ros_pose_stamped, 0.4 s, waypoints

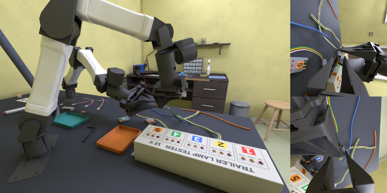R 474 -283 96, 27 14 -95, 75 59 30, 32. L 461 -264 96, 69 -66 -30, -1 -42 91, 25. Camera 254 -734 279, 31 91 -30, 95 -33 -2
right_pose: {position: {x: 0.4736, y: -0.2826, z: 0.0961}, orientation: {x: 0.434, y: 0.888, z: 0.123, w: 0.092}}
right_gripper: {position: 0.0320}
left_pose: {position: {x: 0.4613, y: -0.2637, z: 0.0960}, orientation: {x: 0.781, y: 0.196, z: 0.319, w: 0.500}}
left_gripper: {position: 0.0247}

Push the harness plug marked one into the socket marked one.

right_pose: {position: {x: 0.4738, y: -0.2826, z: 0.0963}, orientation: {x: 0.434, y: 0.888, z: 0.123, w: 0.093}}
right_gripper: {position: 0.0219}
left_pose: {position: {x: 0.4618, y: -0.2643, z: 0.0950}, orientation: {x: 0.782, y: 0.193, z: 0.319, w: 0.499}}
left_gripper: {position: 0.0000}
